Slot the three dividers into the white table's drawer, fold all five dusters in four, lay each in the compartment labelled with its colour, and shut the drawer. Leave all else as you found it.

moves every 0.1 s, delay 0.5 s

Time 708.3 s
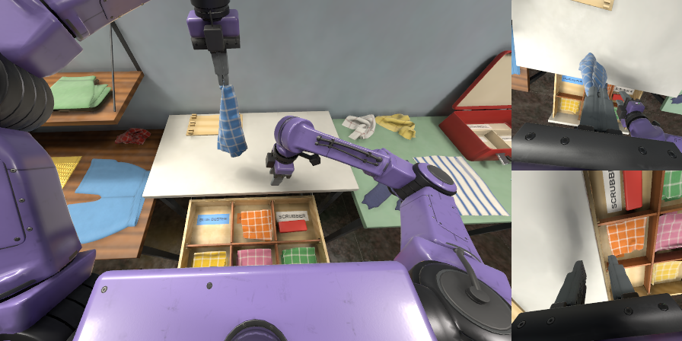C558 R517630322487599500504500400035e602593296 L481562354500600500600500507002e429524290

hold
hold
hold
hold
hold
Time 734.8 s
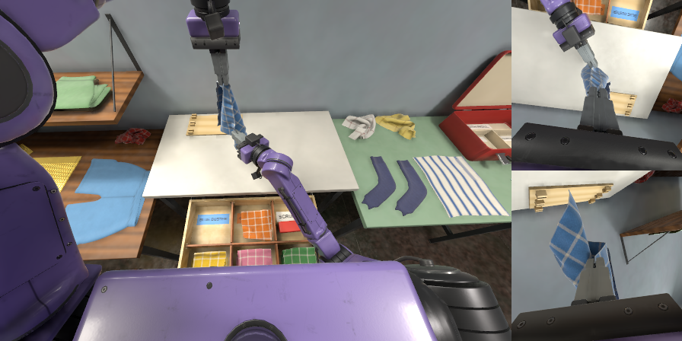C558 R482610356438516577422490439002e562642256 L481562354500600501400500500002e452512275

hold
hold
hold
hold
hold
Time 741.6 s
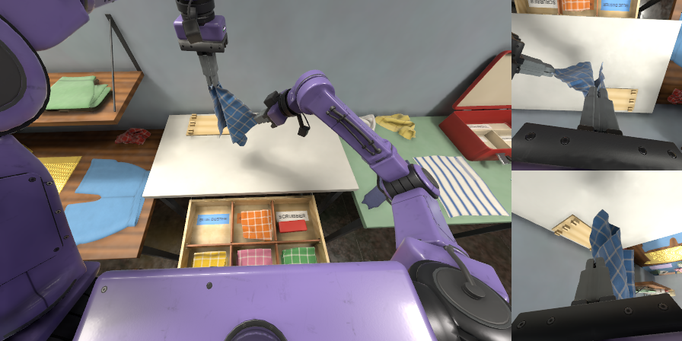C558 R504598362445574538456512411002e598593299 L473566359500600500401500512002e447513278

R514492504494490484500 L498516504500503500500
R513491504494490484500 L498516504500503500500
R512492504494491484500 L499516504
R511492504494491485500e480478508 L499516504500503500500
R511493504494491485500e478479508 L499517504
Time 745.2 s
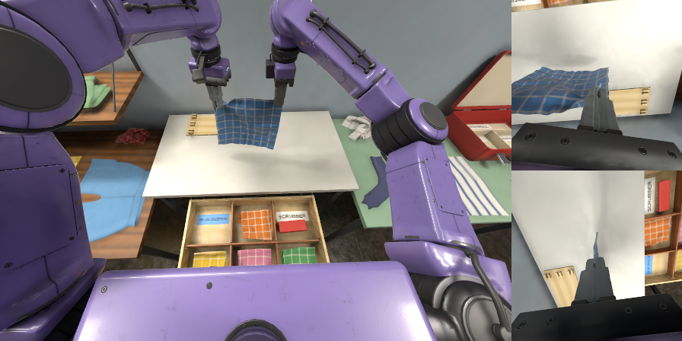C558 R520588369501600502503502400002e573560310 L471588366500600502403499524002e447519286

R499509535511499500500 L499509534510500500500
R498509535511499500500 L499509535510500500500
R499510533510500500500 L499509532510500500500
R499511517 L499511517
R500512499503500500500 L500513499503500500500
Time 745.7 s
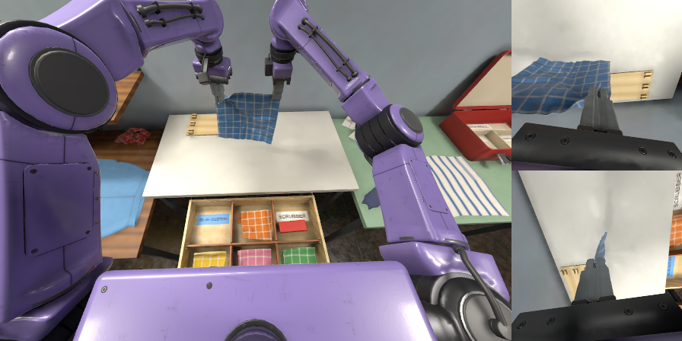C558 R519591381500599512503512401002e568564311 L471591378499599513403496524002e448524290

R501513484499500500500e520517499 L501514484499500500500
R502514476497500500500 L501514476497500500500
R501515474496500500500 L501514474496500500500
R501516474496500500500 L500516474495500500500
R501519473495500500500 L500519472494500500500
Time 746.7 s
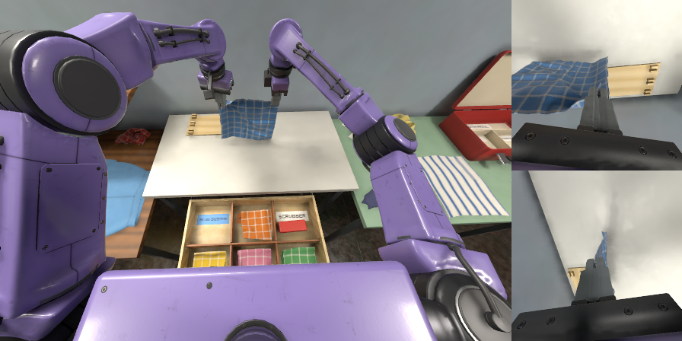C558 R519602382500598520503520402002e573572311 L471602380499598520403495523002e450525291

R501529469493500500500e515515495 L501528469493500499500
R501530471493500500500e513515495 L501530470493500499500
R501531471493500500500e513516494 L501531471494500500500
R501532472493500500500e510516495 L501532472494500500500
R501532472493500500500e511515494 L501532472494500500500
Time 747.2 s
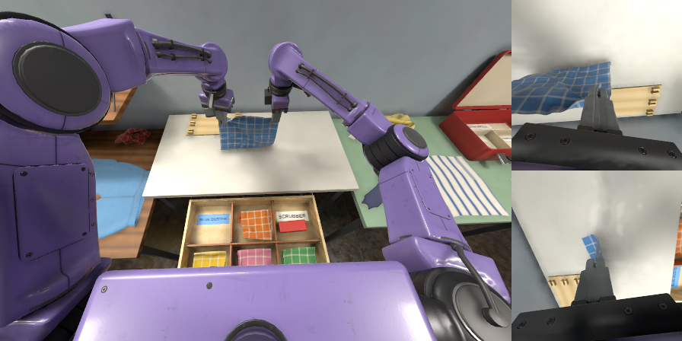C558 R520612370500599512503512401002e580577309 L471612367499599512403497524002e448522288

R501532472494500499500e509516494 L501532472494500500500
R501532472494500500500 L501532472494500500500
R501532472494499500500 L501532472494500500500
R501532473494500500500 L501532473494500499500
R501531473494500500500 L501532473494500499500
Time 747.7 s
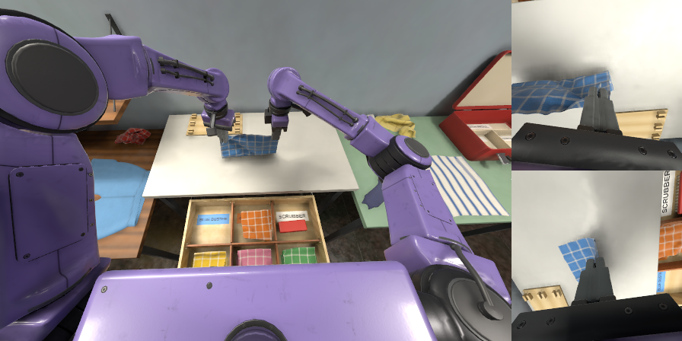C558 R520623360500600504503504400002e585582307 L472623357500600504403499524002e448522288

R501528474494500499500e507515493 L501528474495500499500
R501524475495500500500 L501524475496500500500
R501522476496500500500 L501521476496500500500
R501520478497500500500 L501519477496500500500
R501519477497500500500 L501519478
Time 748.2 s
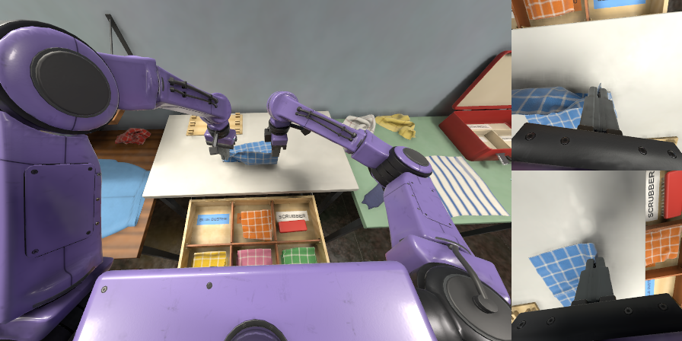C558 R520637348501600496503496400002e589589304 L472637346500600495403501524002e449525291

R501519478496500500500 L500519478497500500500
R501519478496500500500e505511493 L500519478497501500500
R501519478e505511493 L501518478497500500500
R501516480500500500500e506511492 L501515480500500500500
R501512482503500500500e508509492 L501512482503500500500
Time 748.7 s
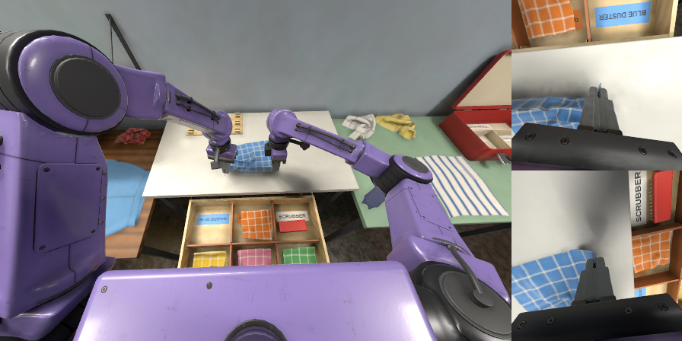C558 R521644340501600491503491400002e592593302 L472644337501600490403503524002e450526292

R501509484506500500500 L501509484506500500500
R501507485507500500500 L500507485507500500500
R500507489507500500500 L500507489507500500500
R500507493506500500500 L500507493507500500500
R500508496505500500500 L500508497506500500500
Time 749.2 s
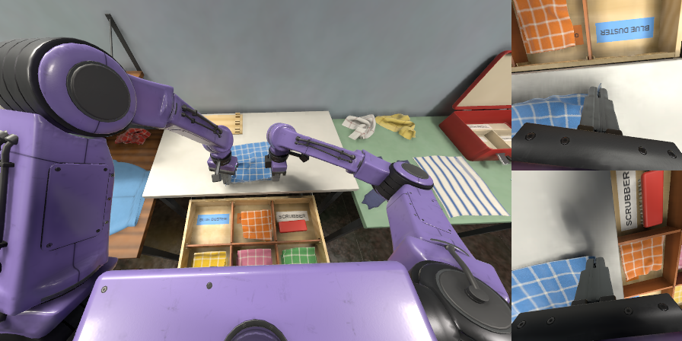C558 R521652331501599488503488401002e595597298 L473652328500599488403503524002e452528292

R500508498504500500500 L500508498505500500500
R500506499503500500500 L500506499
hold
hold
hold
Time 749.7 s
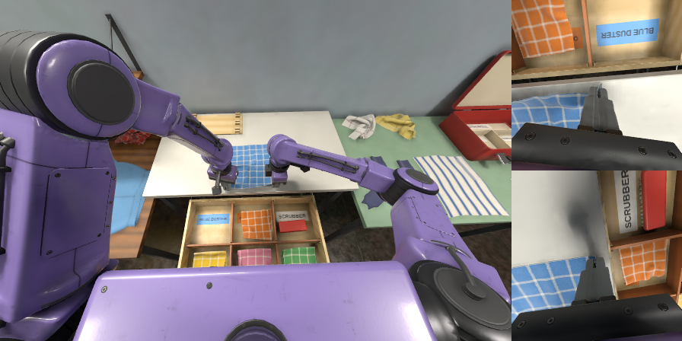C558 R521655327501600496503496400002e598599296 L473654325500600497403501524002e454526290

hold
L500502500
R500501499500500500508 L500503500500500500507
R500501498 L498503501
R500500496500500500509 L496502501500500500509
R500500494 L494501501
R500500493500500500509 L493501501500500500509
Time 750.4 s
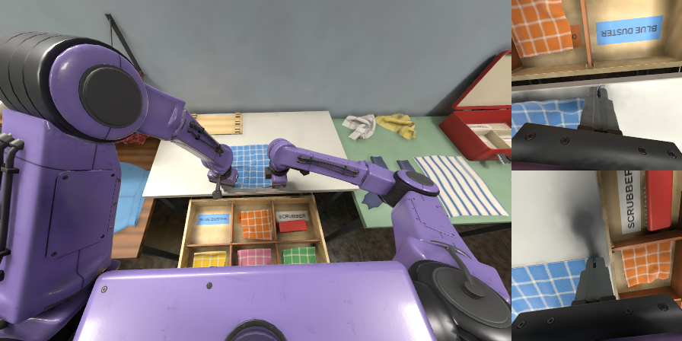C558 R521656327501600500503500400002e598600295 L473656324500600500403500524002e457526290

R500500493 L493500501
R500499493 L493499502
R500493495e502500499 L495493501
R500486497 L497486501
R500481499 L499479500
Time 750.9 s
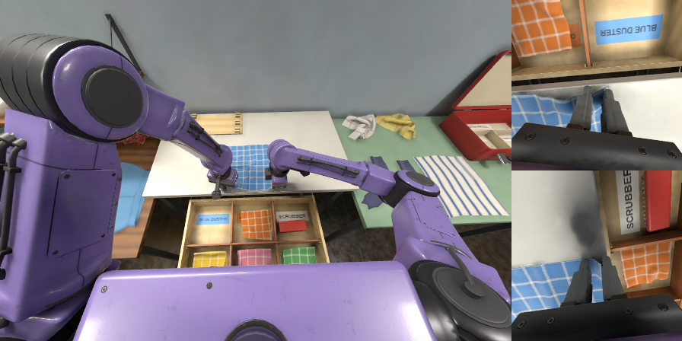C558 R521656326501600500503500400019e599600295 L472657324500600500403500524018e456527290

R500480500 L500477500
R500484500 L500483500
R500491500
L500497500
hold
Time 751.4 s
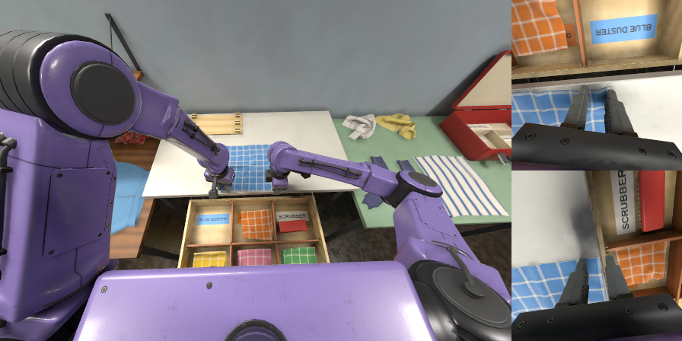C558 R521655324501600500503500400028e600599294 L470655325500600500403500524027e454525290

hold
hold
R499497506 L499497505500507500503
R499495512500500500503 L499495510500515500504
R499493517 L499493515500521500500
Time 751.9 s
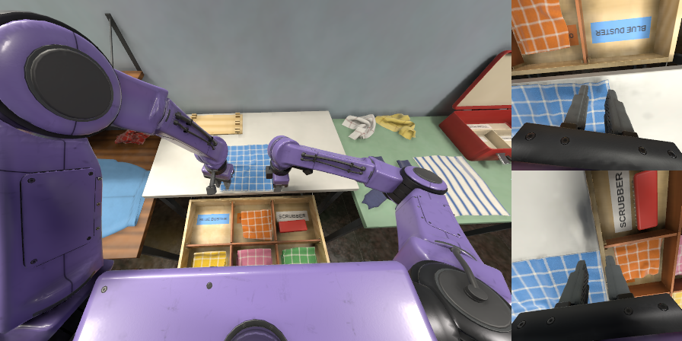C558 R521649324501600500503500400028e600596296 L470649325500600500403500524027e453522287

R498493519e494499504 L499493516500523500500
R498492519 L498493517500524500500
R499492519500500500504 L498493516500524500504
R499493519 L498493517500524500500
R499494519 L499493517501524500500
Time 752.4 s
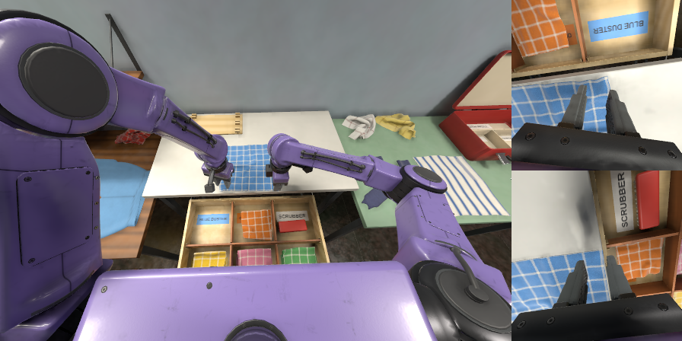C558 R521648326501600500503500400031e599595297 L470648327500600500406500535031e451522287

R499495520 L499494517500524500500
R499495519501500500503 L499495517500524500503
R499496519e492501504 L498496517500523500500
R498496519 L498497517501523500500
R499498519 L498498516501523500500
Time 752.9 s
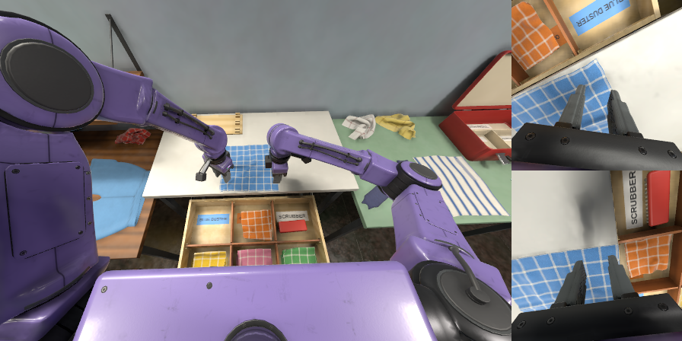C558 R521646334501600499503499400035e596594299 L469646333500600500422500563035e445523290

R499498520500500501504 L499499517500524500504
R499499520 L499499517500524500500
R499500520 L499500517500524500500
R499501519 L499500516500524500500
R499501519500500500503e488503504 L498501517501524500503
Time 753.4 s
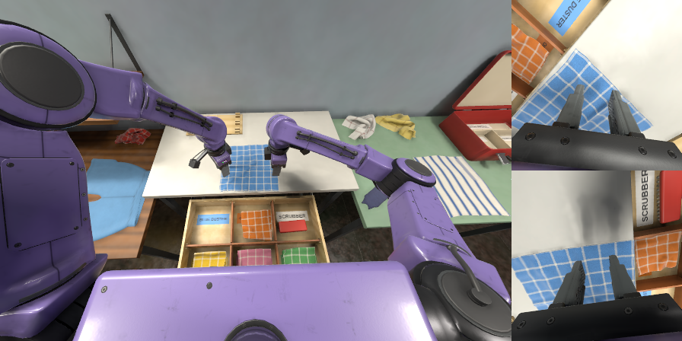C558 R520644340501600500503500400038e594594300 L469644339501600500443500582038e440526292

R499501519 L498501516500524500500
R499501518 L498501516501522500500
R499501513 L499501512500516500500
hold
L500500503500504500500
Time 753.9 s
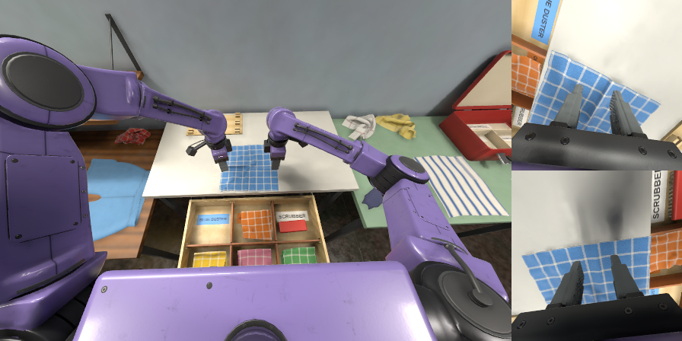C558 R520644348500600499504499400045e590593302 L468644346500600500472500596045e436530295

L500500500
R500500500
hold
R500502500 L500502500
R500509498 L501509500
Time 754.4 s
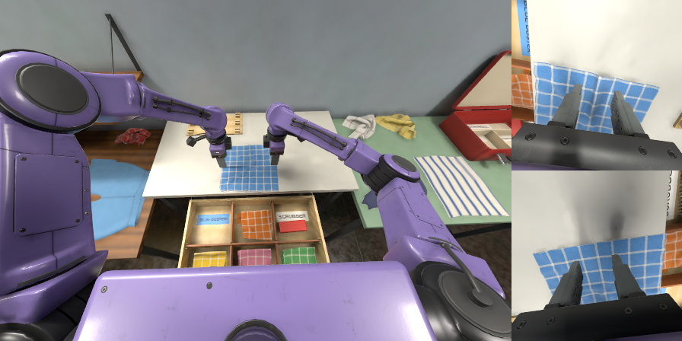C558 R520645354500600499504499400045e587594303 L468645351500600500496500600045e432535298

R501518496 L502518499
R502526495500501500500e501514494 L502525499500501500500
R502528495e501515494 L502528499
R501523496e500513495 L502523500
R500516498 L502517500
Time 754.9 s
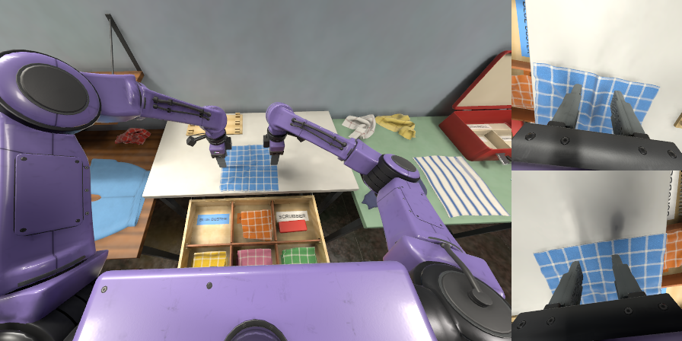C558 R520645354500600500503500400045e586594303 L468645351500600500497500600045e432535298

R500511499 L501511499
R500508499 L500508499
R500508500 L500507499
R500507500 L500507500
R500505500
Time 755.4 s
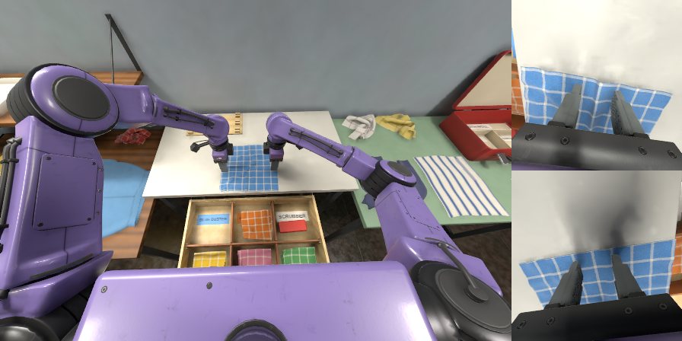C558 R520654352500600499503499400045e587599301 L469654350500600500497500600045e435541301

hold
hold
R500502500500500500490 L500502500500500500490
hold
hold
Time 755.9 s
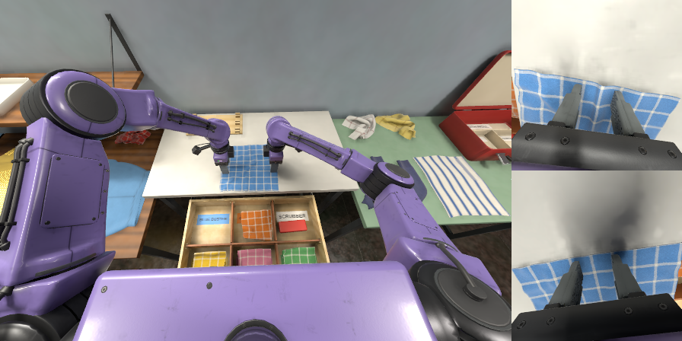C558 R520657352500600500503500400045e587600301 L469657350500600500497500600045e435542302

hold
R500502500500500500492 L500502500500500500492
hold
hold
hold
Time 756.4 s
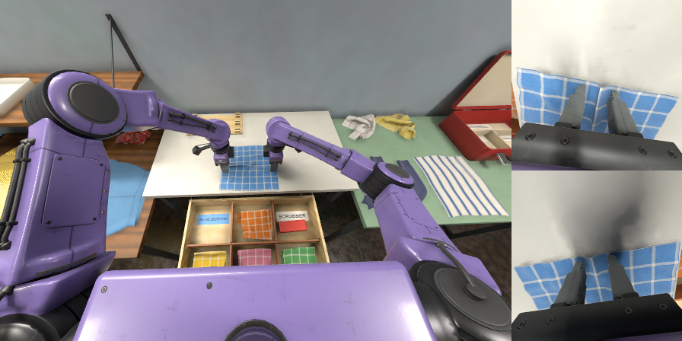C558 R520657352500600500503500400035e586600301 L469657351500600500497500600035e435542302

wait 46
R500502500500500500490 L500502500500500500490
hold
hold
hold
R500502500500500500492 L500502500500500500492
hold
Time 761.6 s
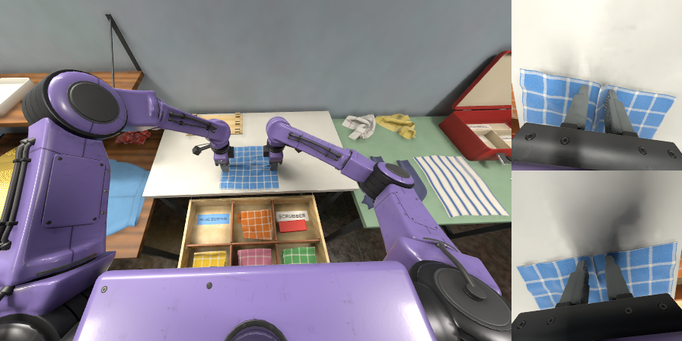C558 R520657352500600500503500400027e587600301 L469657351500600500497500600027e435542302

R500502500500500500495 L499502500500500500495
hold
hold
hold
R500490496 L498490496
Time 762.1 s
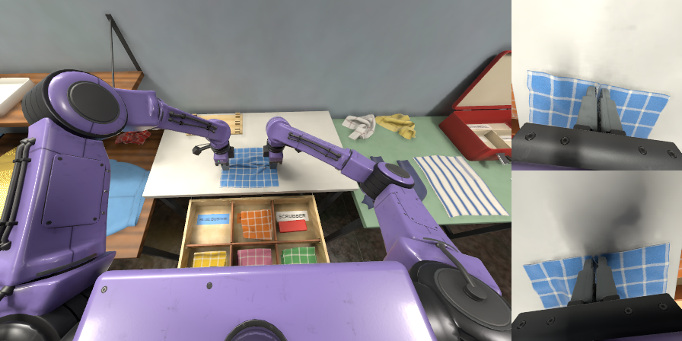C558 R520657352500600500503500400008e587600301 L469657351500600500497500600008e436542302

R499479492e506492501 L497478491
R498467489e507487503 L496467487
R497462486e508484503 L496462485499499500500
R497461485e507482504 L495461484
R497463484499499500500e506481504 L495463483499499500500
R494470480e505484503 L493470479
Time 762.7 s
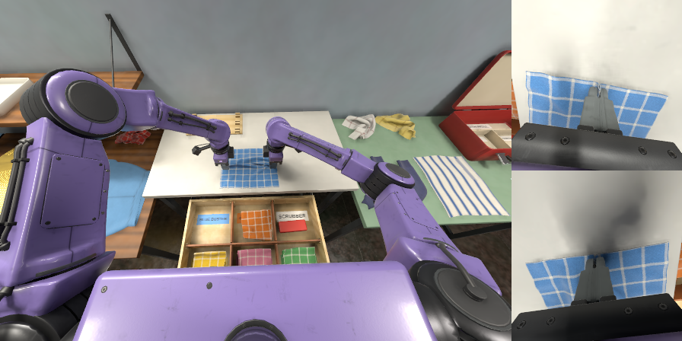C558 R520655351500600500503500400003e588599301 L468655349500600500498500600002e435540300

R491477474e504488502 L490478474
R489484469e503490502 L488484469
R487487466e502492502 L486487466
R487488466e501492502 L486488465
R486488466e501492502 L486488465
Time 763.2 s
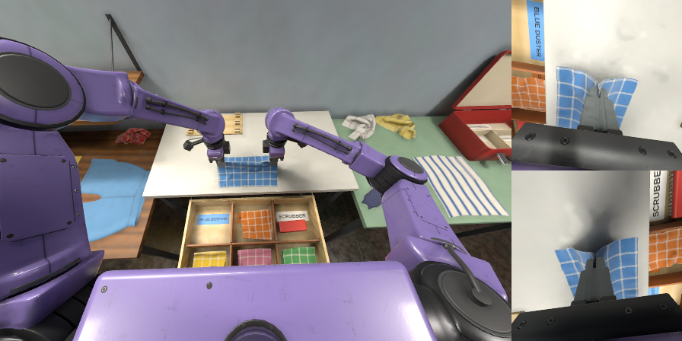C558 R519641345500600500503500400003e590593302 L466641343500600500496500600002e431529293

R487488466e498491503 L487488466
R487489465e498491503 L487488466
R487489465e496491504 L487488466
R486489465e496491504 L486488466
R486488466e493490505 L486489466e484486472
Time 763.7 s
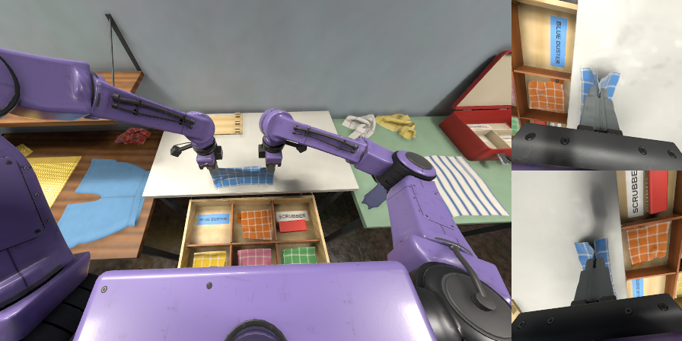C558 R514635333500600500504500400003e592589303 L462635331500600500496500600002e426520285

R487490467e492491505 L487491467
R491501475e495499502 L491502474
R495514484e497509499 L495514483
R498525491e498515497 L498524491
R500529497e498518496 L500528498
